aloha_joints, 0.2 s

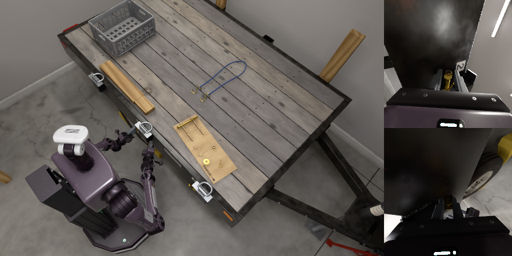R joints 9 26 -63 100 8 -15 133, 439 109 638, 63 70 -34, -48 0 -88, 18. L joints -12 11 7 60 -35 77 68, 439 274 631, 80 -19 57, -58 0 82, 28. Torso joints 553. Base. Camera 80 -594 2246, 36 33 -88, 73 -68 4
[-0.216, 0.190, 0.126, 1.045, -0.619, 1.340, 1.183, 0.26, 0.162, 0.448, -1.107, 1.740, 0.143, -0.256, 2.317, 0.17, 0.553, 0.000, 0.000, 0.000]

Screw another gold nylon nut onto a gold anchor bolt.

[-0.215, 0.192, 0.124, 1.044, -0.620, 1.341, 1.184, 0.26, 0.162, 0.447, -1.106, 1.737, 0.142, -0.252, 2.320, 0.00, 0.553, 0.000, 0.000, 0.000]
